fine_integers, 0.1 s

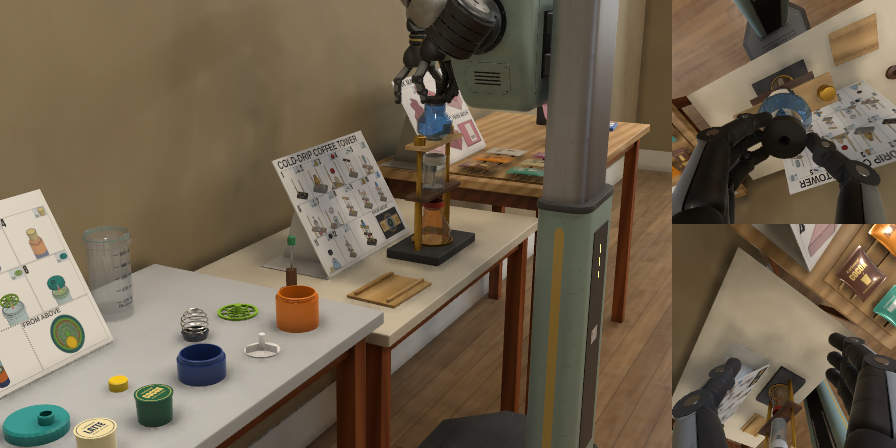R 450 -398 330, -1 0 -100, -79 -62 0, 100, tips 0 -59 145, 23 58 147, 0 58 147, -23 57 147. L 261 -85 391, 1 0 -100, 50 87 1, 46, tips 0 33 145, 23 -22 146, 0 -31 147, -23 -23 146. Base. Camera -637 1949 732, 48 -83 -29, -87 -50 -1
44960,-39762,33003,28247,-13717,-126,9974,0,-5942,14516,2303,5811,14695,0,5803,14716,-2303,5726,14705,26121,-8535,39078,8124,30224,80,4597,0,3274,14474,2303,-2170,14567,0,-3092,14663,-2303,-2277,14616,0,0,0

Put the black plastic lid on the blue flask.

44959,-39742,33026,28251,-13719,-114,10048,0,-5939,14519,2303,5752,14676,0,5838,14710,-2303,5762,14700,26124,-8545,39095,8122,30220,71,3142,0,2032,14225,2303,-1917,14447,0,-1771,14389,-2303,-1998,14556,1,3,1
